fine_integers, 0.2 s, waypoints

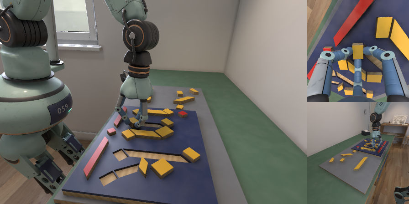R 405 -134 49, -10 -2 -100, 97 22 -10, 24, tips 0 -21 147, 19 11 146, -15 9 145. Base. Camera 514 -565 324, -10 90 -43, 99 12 2
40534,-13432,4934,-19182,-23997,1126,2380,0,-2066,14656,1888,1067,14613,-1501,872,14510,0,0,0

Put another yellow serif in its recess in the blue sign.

40444,-13525,4584,-18909,-23747,61,853,0,-1769,14575,1493,605,14440,-1386,803,14457,5,55,1
